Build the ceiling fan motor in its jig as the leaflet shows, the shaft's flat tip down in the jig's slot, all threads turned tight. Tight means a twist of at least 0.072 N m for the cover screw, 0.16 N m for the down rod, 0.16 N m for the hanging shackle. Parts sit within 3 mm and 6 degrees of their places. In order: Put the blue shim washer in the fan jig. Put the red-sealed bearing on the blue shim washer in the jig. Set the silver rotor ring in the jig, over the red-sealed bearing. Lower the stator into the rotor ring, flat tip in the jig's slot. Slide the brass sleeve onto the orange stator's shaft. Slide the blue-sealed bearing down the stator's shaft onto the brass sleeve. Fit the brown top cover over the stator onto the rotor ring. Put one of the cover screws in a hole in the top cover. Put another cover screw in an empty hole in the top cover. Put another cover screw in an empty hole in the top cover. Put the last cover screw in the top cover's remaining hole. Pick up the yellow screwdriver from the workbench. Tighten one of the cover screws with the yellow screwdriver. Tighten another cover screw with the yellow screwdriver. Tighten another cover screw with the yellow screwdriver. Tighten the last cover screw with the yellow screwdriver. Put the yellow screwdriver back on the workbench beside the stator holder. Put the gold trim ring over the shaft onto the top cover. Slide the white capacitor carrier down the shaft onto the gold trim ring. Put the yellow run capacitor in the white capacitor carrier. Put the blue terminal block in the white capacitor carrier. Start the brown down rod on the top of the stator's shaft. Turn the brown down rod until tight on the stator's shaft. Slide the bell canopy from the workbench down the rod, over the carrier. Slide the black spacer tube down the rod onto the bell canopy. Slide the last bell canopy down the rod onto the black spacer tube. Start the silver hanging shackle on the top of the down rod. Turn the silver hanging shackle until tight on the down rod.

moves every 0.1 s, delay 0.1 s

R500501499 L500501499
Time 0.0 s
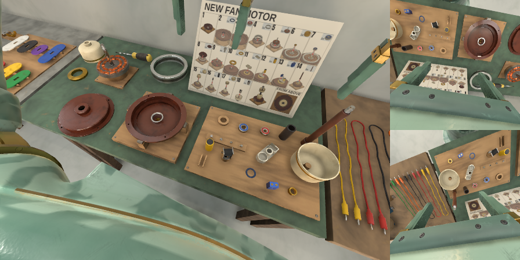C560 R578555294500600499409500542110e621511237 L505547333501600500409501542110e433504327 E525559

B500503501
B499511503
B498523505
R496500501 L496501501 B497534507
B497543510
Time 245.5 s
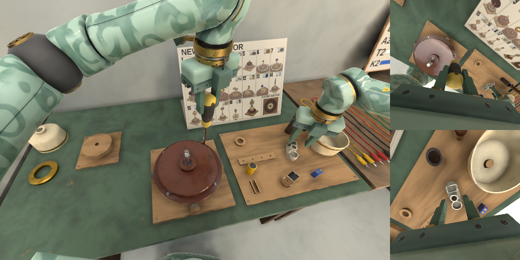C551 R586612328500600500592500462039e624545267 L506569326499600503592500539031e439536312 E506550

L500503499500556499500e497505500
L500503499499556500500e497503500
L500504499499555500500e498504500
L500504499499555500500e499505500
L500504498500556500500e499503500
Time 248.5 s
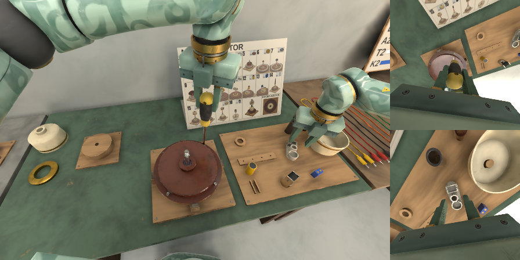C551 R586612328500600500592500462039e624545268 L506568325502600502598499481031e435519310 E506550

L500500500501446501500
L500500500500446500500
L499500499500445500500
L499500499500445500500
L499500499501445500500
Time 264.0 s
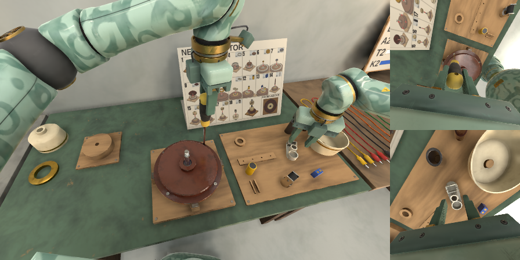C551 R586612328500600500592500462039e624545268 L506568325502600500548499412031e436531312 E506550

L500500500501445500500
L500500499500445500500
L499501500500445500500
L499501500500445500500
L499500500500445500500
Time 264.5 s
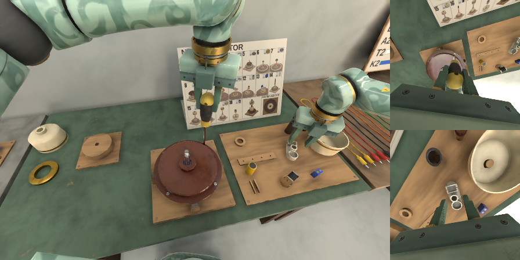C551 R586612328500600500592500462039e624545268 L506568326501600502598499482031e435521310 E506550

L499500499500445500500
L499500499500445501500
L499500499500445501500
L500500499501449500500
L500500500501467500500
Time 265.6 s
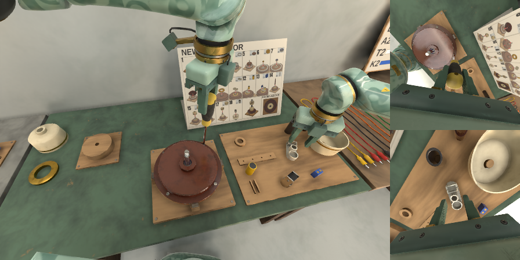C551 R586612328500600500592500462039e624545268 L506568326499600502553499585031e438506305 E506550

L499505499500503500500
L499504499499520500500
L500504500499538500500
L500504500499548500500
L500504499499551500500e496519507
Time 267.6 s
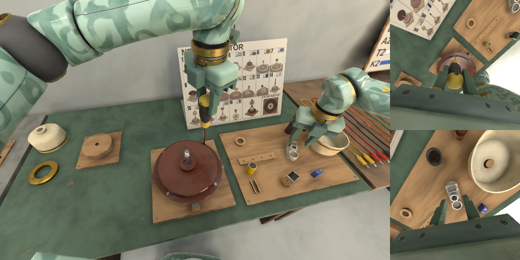C551 R586612328500600500592500462039e624545268 L506569325502600501563500422031e436529312 E506550

L500504499499499500500
L499501500500496500500
L496488501501491498500
L490476503503486497500
L474484509506478495500
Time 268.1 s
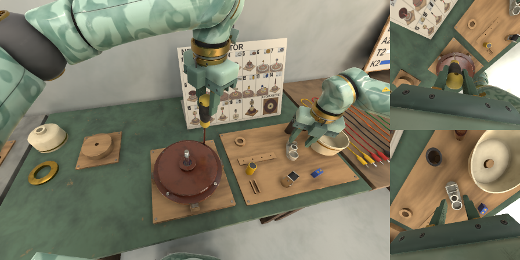C551 R586612328500600500592500462039e623545267 L505567325503600502567499426031e434527311 E506550

L459502514509471494500
L450515518510468493500
L449518519511468495500
L449518518512468497500
L449517517512467498500
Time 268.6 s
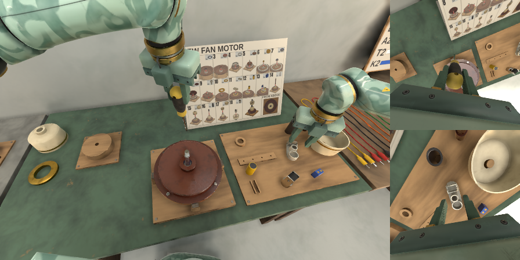C551 R586612328500600500592500462039e624545267 L486568333508598520594499467031e412527306 E506550

L447517517512467499500
L446518518512468501500
L446518517512468503500
L446517516512467504500
L445517516512467505500
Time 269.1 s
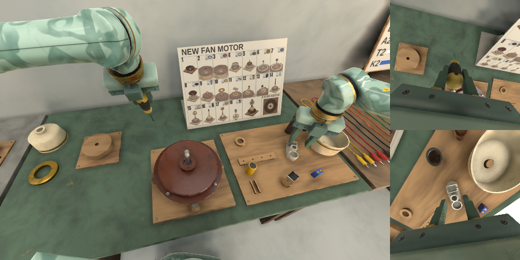C551 R586612328500600500592500462039e624545267 L458577342490590541597500525031e395529298 E506550

L444516516511467507500
L444517515510467509500
L444516514509467510500
L445516512508468510500
L446517511507468511500
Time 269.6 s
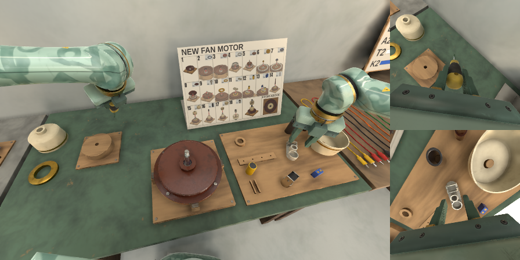C551 R586612328500600500592500462039e624545267 L428585349454579541566500575031e391530295 E506550

L453525509506467512500
L464531506505469512500
L481522502503481508500
L494508500501493504500
hold
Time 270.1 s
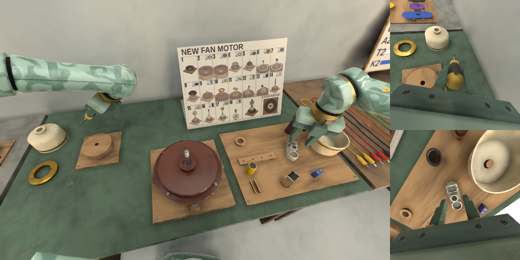C551 R586612328500600500592500462039e624545267 L407597353425565516520500598031e398534300 E506550

hold
hold
hold
L500501500
hold
hold
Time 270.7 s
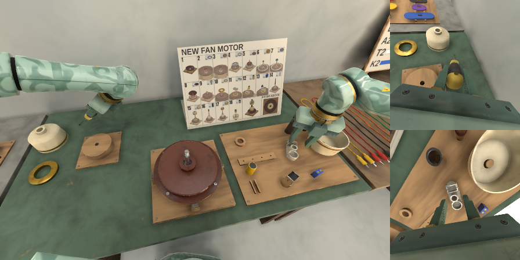C551 R586612328500600500592500462039e624545268 L407597353425564515519500598031e399534301 E506550

L501501500
hold
hold
L505509502499496494508
L510516504498493488500
L512518506498492486500
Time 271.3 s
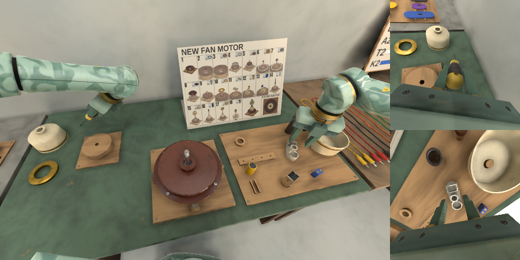C551 R586612328500600500592500462039e624545268 L409599354428568511515500599032e400536302 E506550

L511515508498492485508
L510514508499492485500
L509513509500492485500
L508513509500493485500
L507513509500493485500
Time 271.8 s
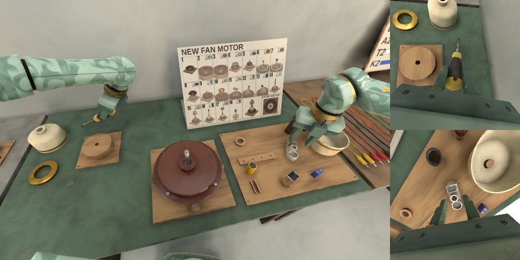C551 R586612328500600500592500462039e624545267 L414607358447585500501500600032e402541303 E506550

L507514509501493486500
L506515509501493486500
L505514510502493485500
L504514509502494485500
L504514509502494485500
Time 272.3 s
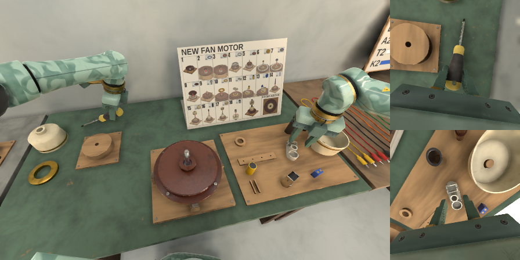C551 R586612328500600500592500462039e624545267 L417613363468595496489500599032e402545303 E506550

L504514508502494486500
L503514508503494486500
L502514508503495486500
L502514507503496486500
L502514505503497487500
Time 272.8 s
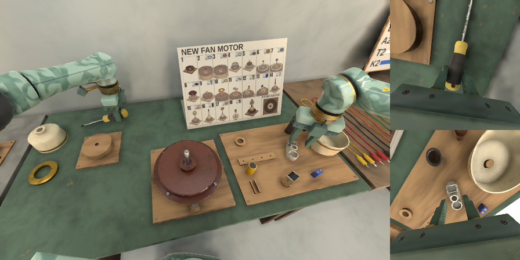C551 R586612328500600500592500462039e624545267 L418620368493600498479500598032e400550301 E506550

L501509502503498491500
hold
hold
L500501500
hold
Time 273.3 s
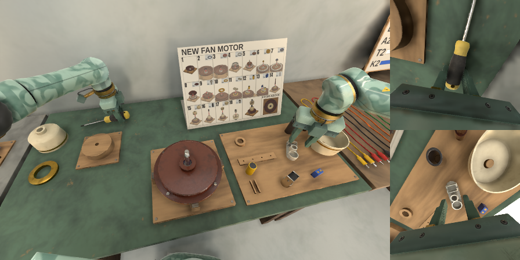C551 R586612328500600500592500462039e624545268 L419624369506600502476499597032e398553300 E506550

hold
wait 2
L500500499
hold
L500500499
hold
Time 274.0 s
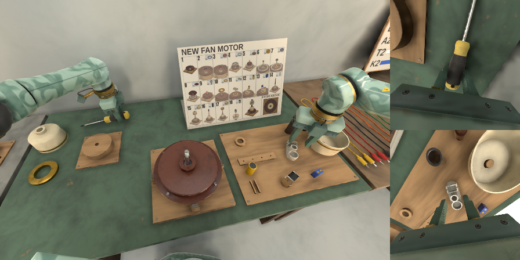C551 R586612328500600500592500462039e624545267 L419624369506600502476500597032e398553300 E506550

hold
L500500499500500500516
hold
hold
hold
hold
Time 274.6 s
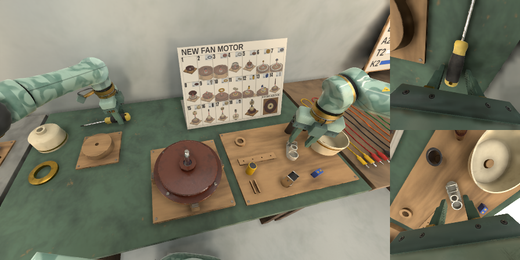C551 R586612328500600500592500462039e624545268 L419623369506600502476500597048e398553300 E506550

hold
L499489500
L498476498500500500508
L493466491
L486465482499500500511
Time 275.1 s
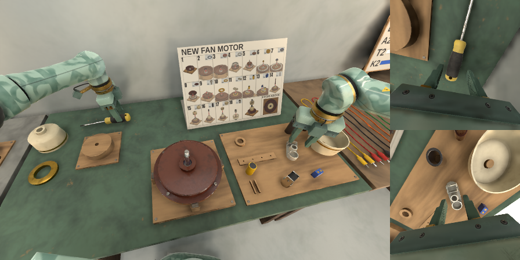C551 R586612328500600500592500462039e624545267 L418617368506600502476499597056e397551299 E506550

L477477471499500501500
L471492462499500501510
L468501458
L468502457499501501510
L468502456
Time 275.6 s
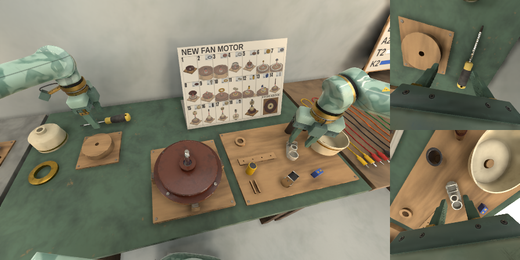C551 R586612328500600500592500462039e624545267 L404609349504600502476499597086e377545281 E506550

L468501456499501501510
L467501456
L467502457499500501504
L467502457499500501500
L468501457
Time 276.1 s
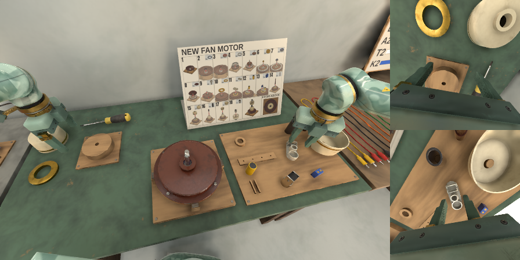C551 R586612328500600500592500462039e624545268 L389609329502600501477499597100e366543263 E506550

L468501457499501501500
L469504458
L475518465
L482529475499500501500
L490524487
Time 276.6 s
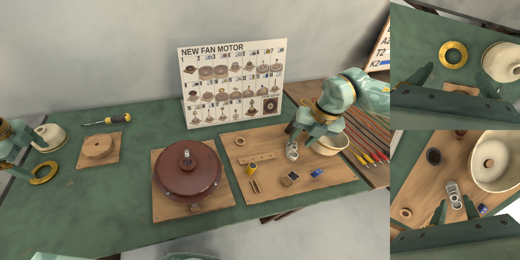C551 R586612328500600500592500462039e624545268 L374613309501600501478500598100e361539242 E506550

hold
L499501499
hold
L499503500
L498511500
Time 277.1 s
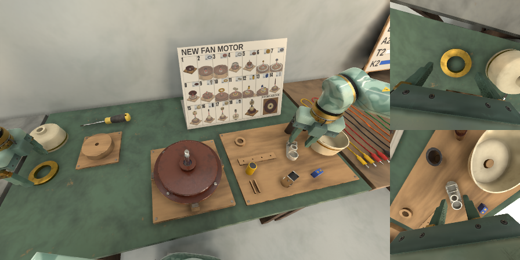C551 R586612328500600500592500462039e624545268 L373617307500600500478500598100e361539240 E506550

L496520500
L497522500
L498518499
L500510499
hold
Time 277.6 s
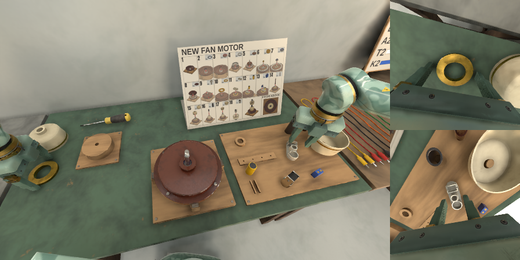C551 R586612328500600500592500462039e624545267 L371625307500600500478500598100e361540242 E506550

hold
L500500500500500500494
hold
L500501500500500500494
hold
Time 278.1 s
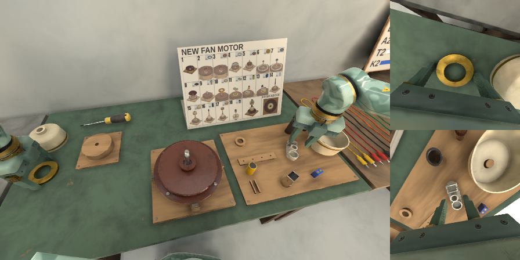C551 R586612328500600500592500462039e624545268 L371625307500600500478500598088e361541243 E506550

L500501499500500500494
hold
L500501500500500500494
L500501500
L500501500500500500494
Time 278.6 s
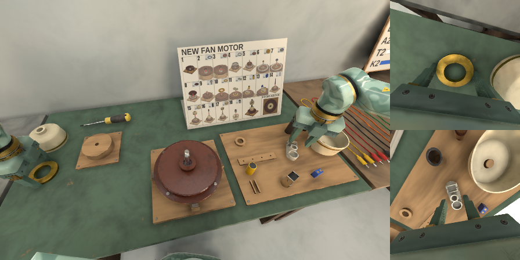C551 R586612328500600500592500462039e624545268 L371626307500600500478500598083e361541243 E506550

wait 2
L506483499
L515467499
L530466499
L543475499
L550480499
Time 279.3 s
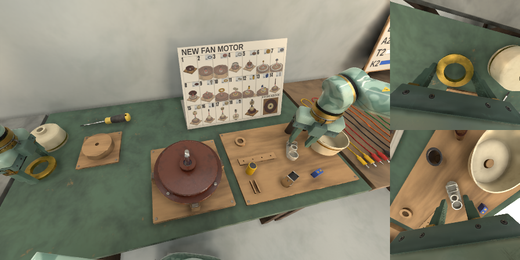C551 R586612328500600500592500462039e624545268 L378616307500600500478500598083e361539241 E506550

L551482498
L552482498
L552482498
L552482498
L551482498
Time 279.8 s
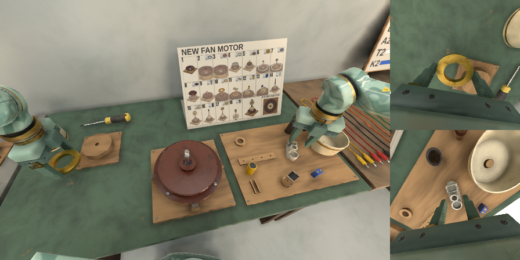C551 R586612328500600500592500462039e624545268 L404605307500600500478500598083e362541249 E506550

L551482498
L551482499e517501543
L551483499e520497545
L551483498500500500500
L551483498
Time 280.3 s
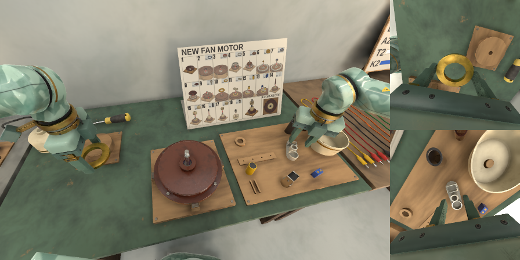C551 R586612328500600500592500462039e624545268 L431595306500600500478500598083e369543270 E506550

L551483498
L552485498
L552487498
L553489499
L553490499
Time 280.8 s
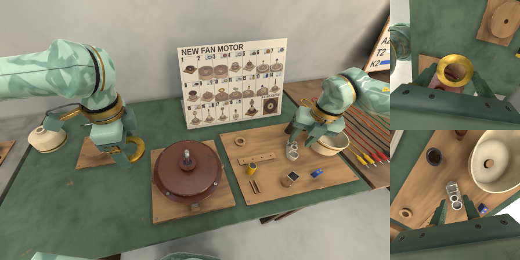C551 R586612328500600500592500462039e624545268 L458587306500600500478500598083e388538293 E506550

L553492498
L553494498
L552501499
L547511499e547505515
L531529499e530523510
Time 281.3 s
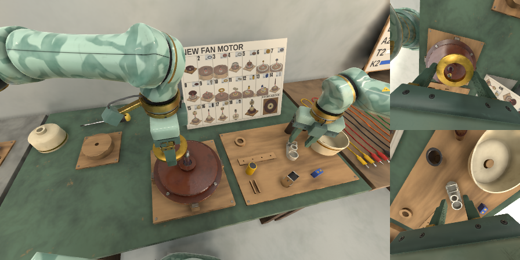C551 R586612328500600500592500462039e624545268 L486583306500600500478500598083e414531308 E506550

L513543500e512534504
L502537500e502528501
L499520500e499514499
Le499505499
hold
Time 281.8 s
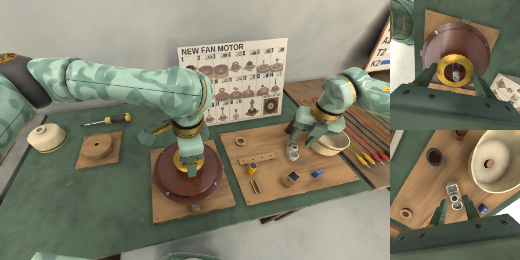C551 R586612328500600500592500462039e624545267 L494597305500600500478500598083e423543311 E506550

hold
hold
hold
hold
L498509501
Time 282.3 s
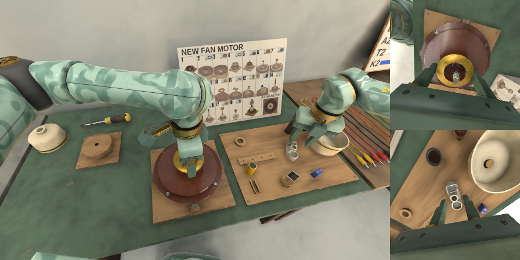C551 R586612328500600500592500462039e624545268 L494598306500600500478500598083e422543311 E506550

L497517501500500501500
L498518501
L500513500
hold
L500505500
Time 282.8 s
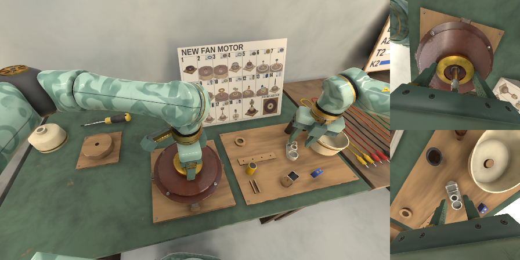C551 R586612328500600500592500462039e624545268 L493604306499600500478500598083e422547311 E506550

hold
L500502500
hold
L500504500
L500507500
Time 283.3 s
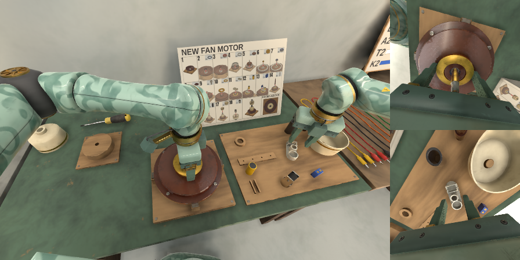C551 R586612328500600500592500462039e624545268 L493604306499600500478500598083e422548310 E506550

hold
L500503500
hold
hold
L500503500500500500513
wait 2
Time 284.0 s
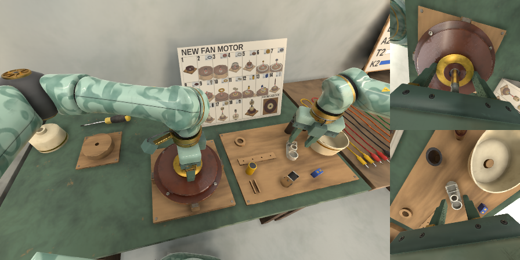C551 R586612328500600500592500462039e624545268 L493606306499600500478500598083e422549310 E506550

hold
hold
hold
R498510499500497500500 L500489500
R496518498500495500500 L500474500
R496518498 L500459500
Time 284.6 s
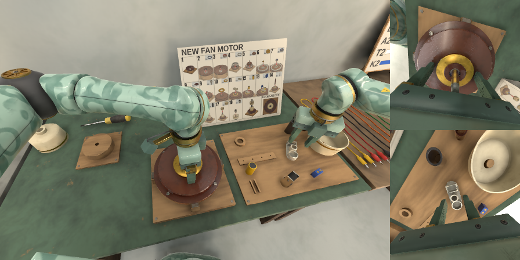C551 R586613328500600500593500463039e624546268 L493604306499600500478500598096e422548310 E506550

R499514498 L497453500500500500492e497464500
R500512499 L483460501e483471495
R500512499 L467475503500500500492e469484490
R499508500 L454491505
R499503500500500500461 L448502505500500500492
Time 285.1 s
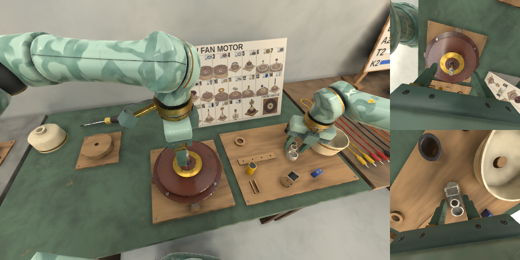C551 R585621327500600500594500466039e623549268 L486584307500600500478500598080e415533308 E506550

L446507505
L445509505499500501492
L445509505
L445509505500500500496
L446509505
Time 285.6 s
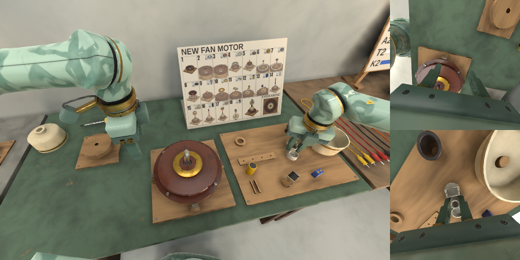C551 R585621327500600500594500466020e623549268 L459586309500600500478500598064e389537294 E506550

L446509505
L446509506
L446508506
L446508506
L449508505
